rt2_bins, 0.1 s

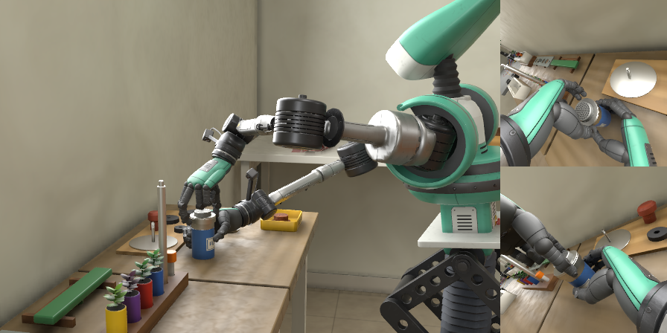R 537 297 908, -24 94 -25, 97 25 0, 47, tips 15 17 124, 22 78 125, 5 79 125, -12 79 121, -28 75 109. L 539 303 961, 1 -2 -100, -40 -92 2, 67, tips 15 -6 124, 24 -88 126, 7 -87 126, -10 -40 66, -21 -39 59. Base. Camera -209 1548 1364, 44 -88 -19, -89 -45 0

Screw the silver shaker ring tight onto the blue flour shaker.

0 128 128 128 128 128 128 170 128 128 128 128 128 128 128 128 128 128 128 128 128 128 128 128 128 127 128 129 169 77 128 128 128 128 128 128 128 128 128 128 128 128 128 128 128 128 128 128
